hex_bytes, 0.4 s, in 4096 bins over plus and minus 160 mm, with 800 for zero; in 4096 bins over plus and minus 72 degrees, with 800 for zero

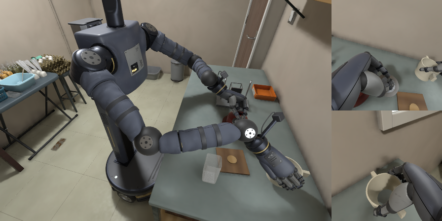R 410 510 289, 61 77 21, 33 0 -94, 84, tips 15 -2 125, 21 99 126, 4 95 126, -12 94 121, -27 94 107. L 324 463 511, 14 65 -75, -98 0 -18, 0, tips 15 -35 124, 17 -56 125, 6 -45 62, -10 -42 56, -22 -42 51. Base. Camera 1428, -1 64 77, 100 2 0

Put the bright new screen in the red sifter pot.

8008008008008008004648008008008008008008008008008008008008008008006145C6523896801781FEC800800800800800800800800800800800800800800800800800800
